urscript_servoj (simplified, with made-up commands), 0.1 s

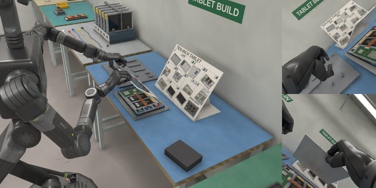R joints 28 2 -67 95 105 47 -103, 479 154 167, 91 25 -35, 28 26 92, 0, tips 15 41 123, 20 54 125, 4 52 125, -13 50 121, -27 51 109. L joints 29 82 -52 111 2 -20 81, 494 393 102, 46 -6 -88, -88 10 -47, 7, tips 17 -31 106, 18 -63 108, 6 -43 74, -10 -40 66, -21 -39 59. Torso joints 304. Base. Camera 211 -1063 878, 23 81 -55, 96 -27 1
right: servoj([0.4861, 0.0355, -1.1672, 1.6606, 1.8305, 0.8243, -1.7921])
right: rq_move(255)
right: set_thumb([0.015, 0.041, 0.123])
right: set_index([0.020, 0.054, 0.125])
right: set_middle([0.004, 0.052, 0.125])
right: set_ring([-0.013, 0.050, 0.121])
right: set_little([-0.027, 0.051, 0.109])
left: servoj([0.5099, 1.4392, -0.9102, 1.9330, 0.0398, -0.3554, 1.4067])
left: rq_move(236)
left: set_thumb([0.017, -0.031, 0.106])
left: set_index([0.018, -0.063, 0.108])
left: set_middle([0.006, -0.043, 0.074])
left: set_ring([-0.010, -0.040, 0.066])
left: set_little([-0.021, -0.039, 0.059])
set_torso([0.304])
set_base([0.000, 0.000, 0.0000])

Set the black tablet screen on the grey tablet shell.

right: servoj([0.4663, 0.0655, -1.2005, 1.5985, 1.7163, 0.8111, -1.6446])
right: set_thumb([0.013, 0.054, 0.118])
right: set_index([0.019, 0.039, 0.118])
right: set_middle([0.004, 0.049, 0.124])
right: set_ring([-0.012, 0.047, 0.119])
right: set_little([-0.027, 0.050, 0.109])
left: servoj([0.5097, 1.4393, -0.9101, 1.9323, 0.0392, -0.3544, 1.4075])
left: rq_move(235)
left: set_thumb([0.017, -0.031, 0.107])
left: set_little([-0.022, -0.039, 0.059])
